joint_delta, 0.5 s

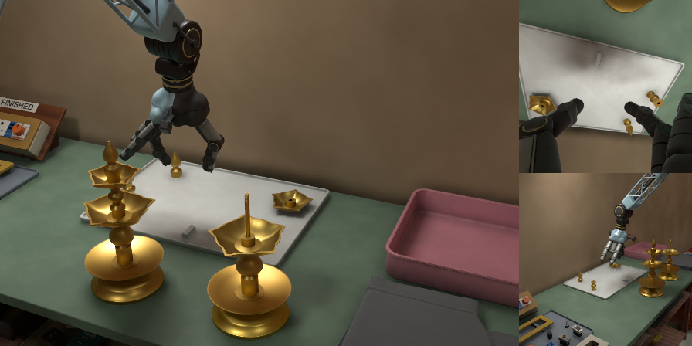R joints -26 37 -1 97 8 38 -106, 712 337 156, 9 12 -99, -59 81 5, 71, tips 0 -50 176, 30 124 158, 0 44 178, -30 125 157. Torso joints 487. Base. Camera 47 -746 780, 55 69 -46, 78 -63 -2

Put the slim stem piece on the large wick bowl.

R398527488485512453593496t500504500i500502498m500500500r500501500 T499
